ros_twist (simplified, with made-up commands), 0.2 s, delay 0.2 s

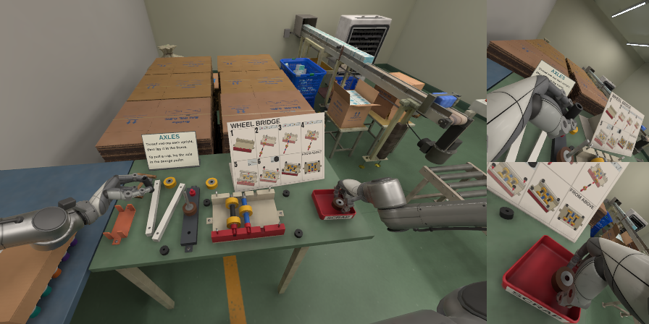R 505 -467 24, 0 0 -100, 99 -13 0, 32, tips 13 16 134, 16 81 135, 7 48 68, -11 47 60. L 572 210 193, 19 -94 -30, -98 -20 0, 12, tips 16 -36 134, 25 -64 136, 7 -65 135, -11 -47 60. Base. Camera 135 -15 666, 71 -13 -69, -18 -98 0

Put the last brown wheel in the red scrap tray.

right_twist: {linear: {x: -0.001, y: 0.015, z: 0.187}, angular: {x: 0.00, y: 0.00, z: 0.00}}
right_gripper: {position: 0.039}
right_thumb: {thumb_x: 0.003, thumb_y: 0.005, thumb_z: 0.000}
right_index: {index_x: 0.000, index_y: 0.000, index_z: 0.000}
right_middle: {middle_x: 0.000, middle_y: -0.007, middle_z: 0.032}
right_ring: {ring_x: 0.000, ring_y: -0.011, ring_z: 0.027}
left_twist: {linear: {x: 0.002, y: -0.001, z: -0.001}, angular: {x: 0.00, y: 0.00, z: 0.00}}
left_gripper: {position: 0.001}
left_thumb: {thumb_x: 0.000, thumb_y: 0.000, thumb_z: 0.000}
left_index: {index_x: 0.000, index_y: 0.000, index_z: 0.000}
left_middle: {middle_x: 0.000, middle_y: 0.000, middle_z: 0.000}
left_ring: {ring_x: 0.000, ring_y: 0.000, ring_z: 0.000}
cmd_vel: {linear: {x: 0.000, y: 0.000}, angular: {z: 0.00}}
